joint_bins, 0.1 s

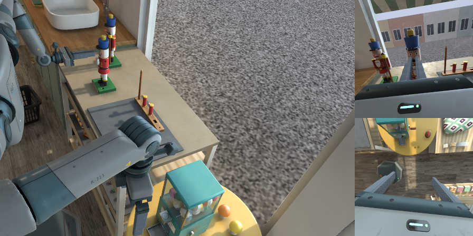R joints 3 115 8 117 117 -88 27, 408 -495 483, 0 0 -100, 0 -100 0, 128. L joints 39 95 -105 117 -71 -72 152, 447 620 255, 98 19 0, 19 -98 0, 11. Torso joints 896. Base. Camera 284 -872 1168, 35 66 -67, 93 -33 16

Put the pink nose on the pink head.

128 128 128 128 128 128 128 255 128 128 128 128 129 128 127 0 128 128 128 128
